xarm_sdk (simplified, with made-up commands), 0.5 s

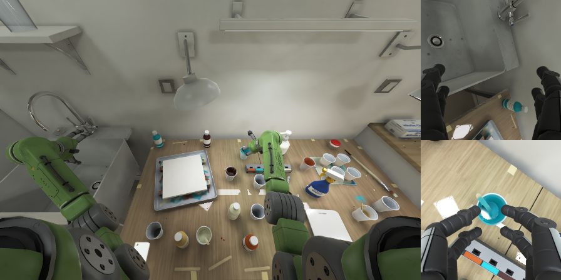R 663 -243 135, 47 15 -87, 55 -82 15, 28, tips 18 -22 147, 18 23 147, -18 22 146, -18 -22 146. L 536 625 311, 64 30 -71, 77 -29 57, 126, tips 18 74 147, 18 -74 147, -18 -74 147, -18 74 147. Base. Head 0 48. Camera 112 1 833, 67 0 -74, 0 -100 0
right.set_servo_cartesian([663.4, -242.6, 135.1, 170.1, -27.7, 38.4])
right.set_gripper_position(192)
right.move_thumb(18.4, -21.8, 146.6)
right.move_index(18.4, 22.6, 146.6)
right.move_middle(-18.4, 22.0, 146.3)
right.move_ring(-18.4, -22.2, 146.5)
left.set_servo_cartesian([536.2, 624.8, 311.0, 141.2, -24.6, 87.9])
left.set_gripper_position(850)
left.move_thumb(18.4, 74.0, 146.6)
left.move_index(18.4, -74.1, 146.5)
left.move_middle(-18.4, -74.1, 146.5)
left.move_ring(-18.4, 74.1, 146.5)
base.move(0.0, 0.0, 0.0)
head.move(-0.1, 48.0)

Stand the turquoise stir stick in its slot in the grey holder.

right.set_servo_cartesian([649.5, -213.8, 137.4, 152.8, -18.0, 24.9])
right.set_gripper_position(169)
right.move_thumb(18.4, -19.4, 146.2)
right.move_index(18.4, 20.2, 146.3)
right.move_middle(-18.4, 19.5, 145.5)
right.move_ring(-18.4, -18.9, 146.2)
left.set_servo_cartesian([536.1, 625.7, 310.5, 141.2, -24.6, 87.9])
base.move(0.1, 0.1, 0.0)
